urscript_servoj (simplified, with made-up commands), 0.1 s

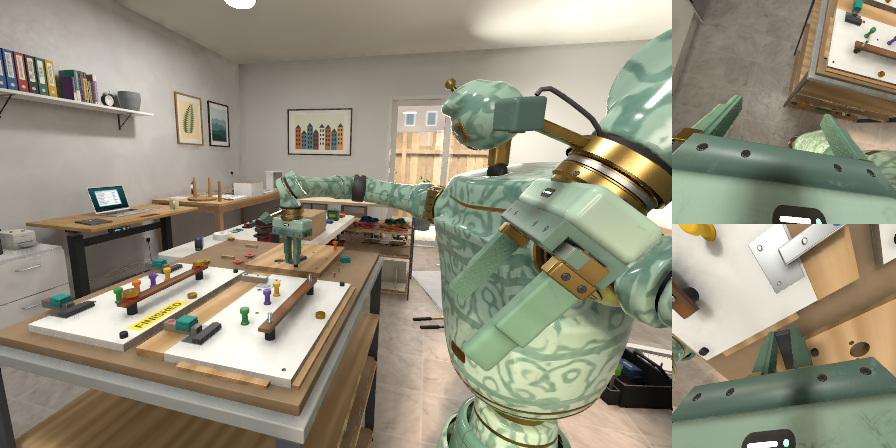R joints 111 57 -93 101 133 -114 31, 519 -311 86, -1 0 -100, 77 -64 -1, 19. L joints 149 100 -88 134 146 -115 55, 369 372 254, 54 -22 -81, -38 -92 -1, 110. Torso joints 226. Base. Camera 520 610 376, -13 -97 -20, -99 13 2
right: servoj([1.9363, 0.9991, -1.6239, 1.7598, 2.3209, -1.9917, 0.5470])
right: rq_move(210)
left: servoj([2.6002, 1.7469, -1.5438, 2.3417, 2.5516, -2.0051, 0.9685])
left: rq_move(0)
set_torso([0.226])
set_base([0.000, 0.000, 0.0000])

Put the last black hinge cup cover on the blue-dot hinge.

right: servoj([1.8922, 0.8314, -1.5886, 1.6273, 2.2874, -1.9791, 0.4191])
right: rq_move(255)
left: servoj([2.6002, 1.7473, -1.5446, 2.3408, 2.5514, -2.0037, 0.9666])
set_base([0.000, 0.000, -0.0003])
